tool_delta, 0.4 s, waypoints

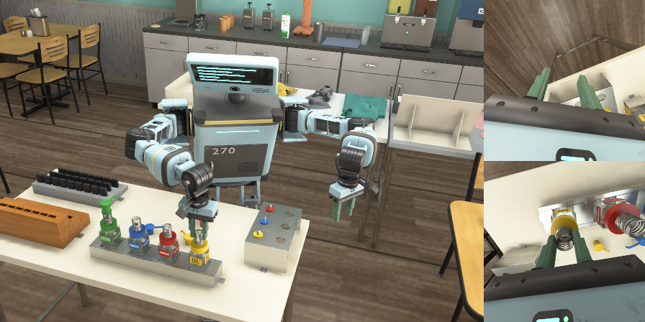R -113 872 1080, 0 100 0, -96 0 27, 29. L 349 837 1152, 0 100 0, -83 0 -56, 48. Base. Camera 1049, 1 49 87, 100 -3 0

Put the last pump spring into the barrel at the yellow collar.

R500500506500500500497 L499500501500501499500 B500501500
